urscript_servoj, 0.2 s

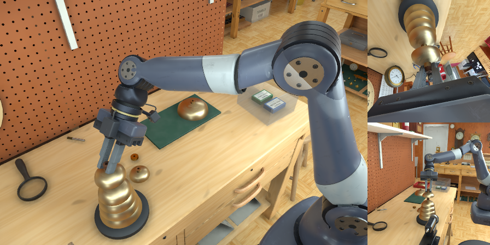R joints -28 34 68 41 73 -89, 463 375 215, -17 62 -77, -96 -28 -1, 17. Torso joints 411. Base. Camera 30 487 715, 58 -46 -67, -63 -77 -2
servoj([-0.4914, 0.5900, 1.1886, 0.7163, 1.2712, -1.5575])
rq_move(216)
set_torso([0.411])
set_base([0.000, 0.000, 0.0000])

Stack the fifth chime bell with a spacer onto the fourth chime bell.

servoj([-0.4929, 0.5910, 1.1951, 0.7160, 1.2620, -1.5616])
rq_move(255)
set_base([0.000, 0.000, -0.0003])
